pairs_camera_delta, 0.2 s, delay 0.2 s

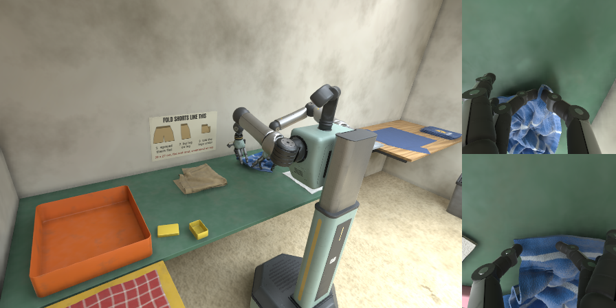R 253 100 1756, -9 90 43, -99 -13 8, 55, tips 0 -37 145, 23 102 129, 0 36 147, -23 99 133. L 55 25 1796, 1 89 46, -49 -39 78, 1, tips 0 11 144, 23 -77 146, 0 -8 145, -23 -77 145. Base. Camera 830, 7 -91 -42

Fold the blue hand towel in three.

R: position x=-1 y=+10 z=+4 rotation rx=+0.0 ry=-0.1 rz=+0.0 grip=+1 thumb thumb_x=+0 thumb_y=+0 thumb_z=+0 index index_x=+0 index_y=+0 index_z=+0 middle middle_x=+0 middle_y=+0 middle_z=+0 ring ring_x=+0 ring_y=+4 ring_z=-4 | L: position x=+0 y=+1 z=+0 rotation rx=-0.5 ry=+2.2 rz=+1.9 grip=-1 thumb thumb_x=+0 thumb_y=-9 thumb_z=-4 index index_x=+0 index_y=+0 index_z=+0 middle middle_x=+0 middle_y=+12 middle_z=-5 ring ring_x=+0 ring_y=+0 ring_z=+0 | base forward=+0 left=+0 turn_left=+0.0
